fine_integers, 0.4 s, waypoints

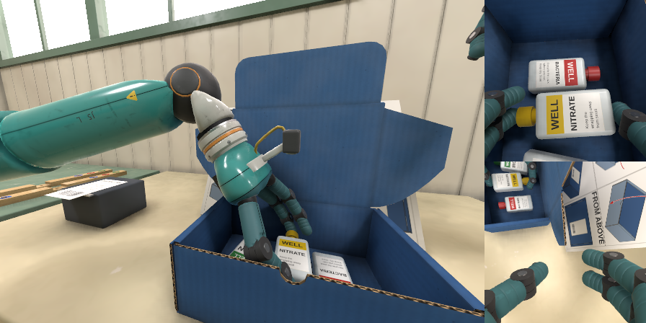R 400 -245 1085, 32 22 -92, 92 -31 25, 32, tips 0 -25 145, 12 24 147, -12 24 147. L 388 -37 851, -12 -56 -82, -95 29 -6, 83, tips 0 51 145, 12 -46 147, -12 -51 146. Base. Camera 192 9 997, 98 9 -17, 9 -100 0
40049,-24487,108539,24487,18396,6129,3182,0,-2504,14538,1151,2392,14664,-1151,2383,14652,38791,-3727,85112,15475,-21357,5560,8268,0,5149,14509,1151,-4598,14674,-1151,-5060,14642,0,0,0

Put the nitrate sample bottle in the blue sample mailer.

40046,-24496,108547,24488,18393,6132,3226,0,-2528,14514,1151,2435,14631,-1151,2458,14621,38790,-3774,82547,15494,-21365,5579,6785,0,4949,14509,1152,-4634,14674,-1151,-4760,14642,-2,12,-2
